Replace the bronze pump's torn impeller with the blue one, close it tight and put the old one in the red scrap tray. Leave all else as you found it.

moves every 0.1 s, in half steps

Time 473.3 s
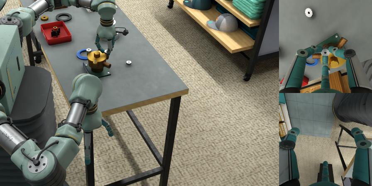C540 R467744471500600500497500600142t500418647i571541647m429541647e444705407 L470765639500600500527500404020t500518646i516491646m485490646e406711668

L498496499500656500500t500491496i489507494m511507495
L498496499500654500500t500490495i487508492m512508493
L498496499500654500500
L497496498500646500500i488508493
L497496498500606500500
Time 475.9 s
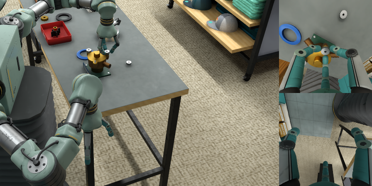C540 R467744471500600500497500600142t500418647i571541647m429541647e444705407 L470764639500600500600500501028t500522647i519489647m481489647e407714668

L498496499500346500500
L498496499500344500500e509508496
L499496497500344500500
L498498499501344498500
L498498499501346498500
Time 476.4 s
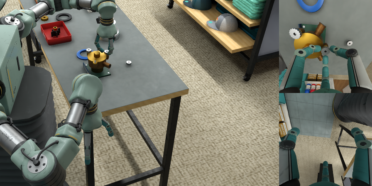C540 R467744471500600500497500600142t500418647i571541647m429541647e444705407 L470764639500600500541500591028t500522647i519489647m481489647e407716667

L497498498500346500500
L498498499500346500500
L497500498498346499500
L498502499500354500500t500496500i497502500m504502500
L498504499500396500500t500495500i496503500m505503500
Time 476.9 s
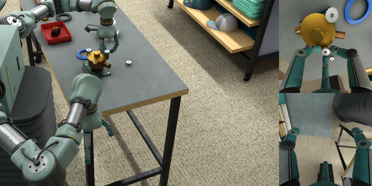C540 R466744471500600500497500600142t500418647i571541647m429541647e444705407 L470765639500600500438500579025t500520647i518489647m483490647e407720667

L498502499500452500500t500495500
L497500498500530500500t500500499i496503500m500501500
L497500498500594500500t500497498i496502498m504503498
L497500498500634500500t500492497i491504496m509506495
L498498499500650500500t500488495i488507493m516508492
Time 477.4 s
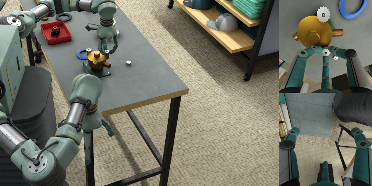C540 R466744471500600500497500600142t500418647i571541647m429541647e444705407 L470765639500600500463500593021t500519646i515491646m483491647e407720667

L498498499500654500500i488508493m516508492
L498498499500656500500
L498498499500654500500m515507492
L498496499500654500500
L499496497500654500500
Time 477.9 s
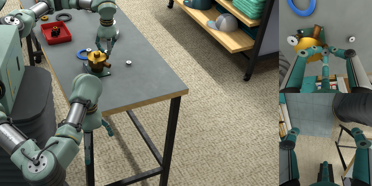C540 R466744471500600500497500600142t500418647i571541647m429541647e444705407 L470766639500600500575500566019t500518646i515491646m485491647e407716668

L497496498500654500500
L497498498501656498500
L497496498501656498500
L498496496500656500500
L499496497502654501500
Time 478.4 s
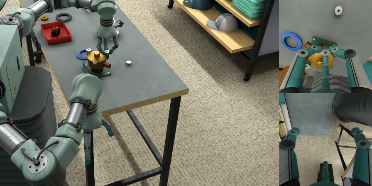C540 R467744471500600500497500600142t500418647i571541647m429541647e444705407 L470766639500600500592500461019t500518646i515491646m485491646e406713668

L499498497502654501500
L498498499500654500500t500491496i490507494m512505494
L497498498500654500500t500493497i492507495m511504495
L497496498500654500500t500492497i491508495m512506494
L498496499500656500500t500491496i489508494m513507493
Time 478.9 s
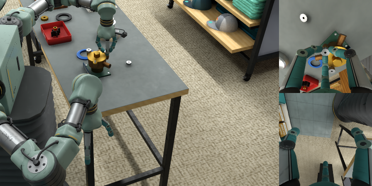C540 R466744471500600500497500600142t500418647i571541647m429541647e444705407 L470766639500600500505500400019t500518646i516491646m485490646e406711668

L498496499500656500500t500490496i487508493m514508493
L498498499500654500500
L499496497500646500500
L499496497502604501500
L499496497500558500500
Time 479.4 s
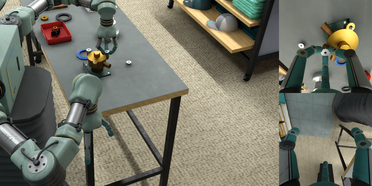C540 R466744471500600500497500600142t500418647i571541647m429541647e444705407 L470766639500600500422500437019t500517646i516491646m485491647e406709668

hold
hold
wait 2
Lt500495498i494504497m508504497
L497494498501490498500t500499500i499500500m501500500
L497492498501450498500t500502500i501499500m499499500
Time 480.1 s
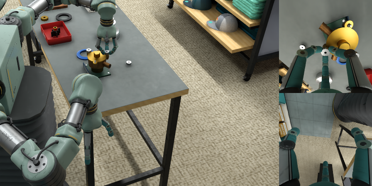C540 R466744471500600500497500600142t500418647i571541647m429541647e444705407 L470765639500600500418500442021t500518647i516490647m484490647e406709668

L497490498501402498500t500503500i502499500m498499500
L498490499500366500500i502499499
L498492499500350500500
L498494499500346500500m498499500
L498498499500344500500t500501500
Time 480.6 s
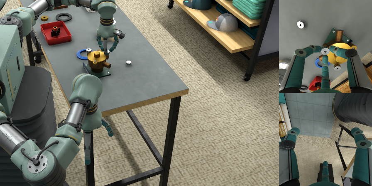C540 R466744471500600500497500600142t500418647i571541647m429541647e444705407 L470764639500600501501501400026t500521647i518489646m482489647e406710668

L498498499498346499500i500500501m499500500
L498498499499346497500m500500499
L497496498501346498500i500500501
L497496498500346500500
L498496496498346499500
